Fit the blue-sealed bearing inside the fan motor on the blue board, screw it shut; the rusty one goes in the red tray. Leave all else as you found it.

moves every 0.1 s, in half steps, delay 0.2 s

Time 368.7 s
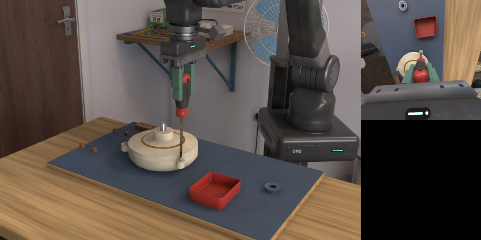C521 R501581491500600500436500423031e569505553

R503508501
hold
hold
R503504503500452500500
R504504505499404498500
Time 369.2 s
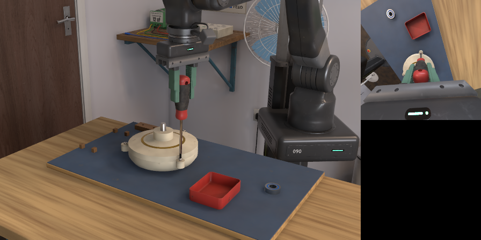C521 R501582491500600500422500437031e569505552

R505504507499386498500
R505504507499384498500
R502504506500386500500
R502504506500386500500
R500504506500384500500
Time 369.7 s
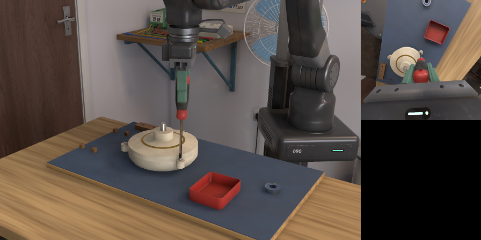C521 R501582492500600500500500400031e569505553

R499504504500384500500
R499504504502386499500
R497504503500386500500
R497504503500384500500
R496504501500384500500
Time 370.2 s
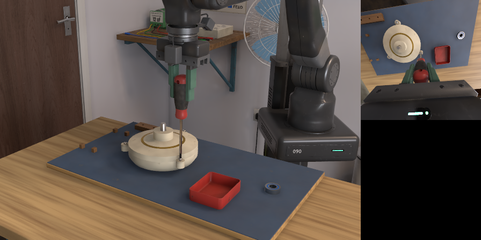C521 R501582493500600500587500451031e569504553

R498504501500386500500
R498504501500386500500
R497504499498386501500
R497504499500384500500
R499504498500384500500
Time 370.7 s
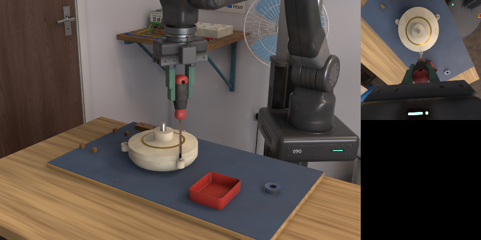C521 R500582493500600500590499544031e568505553

R501504497498386501500
R501504497498386501500
R501504496500384500500
R502504495500384500500
R503502497498394501500
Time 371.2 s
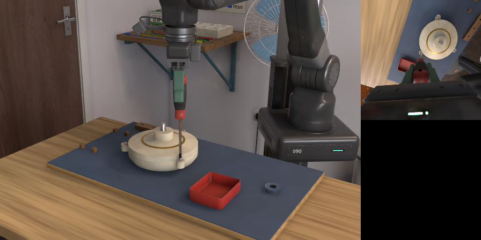C521 R499582492500600500494500600031e568505552

R504494499498434501500
R503486501498482501500
R501486502498542501500
R500492506498590501500
R500498506500608500500
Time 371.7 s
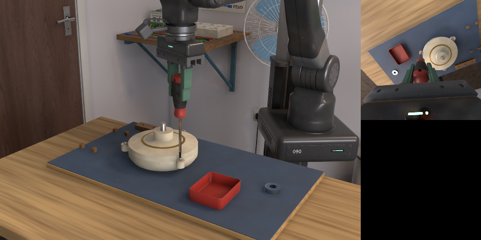C521 R499580491500600500442500582031e568506552

R501498508500612500500
R503498508501612502500
R503496508501612502500
R505496507500612500500
R505498507500612500500
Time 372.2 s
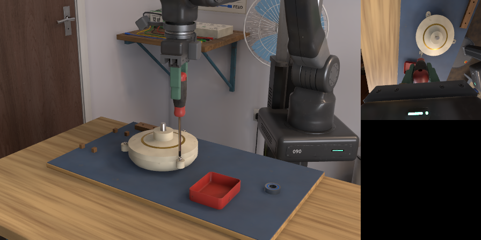C521 R499580492500600500540500592031e568505553

R506498504500612500500
R506498504501614502500
R508496504501614502500
R507496502498612501500
R507498502498612501500
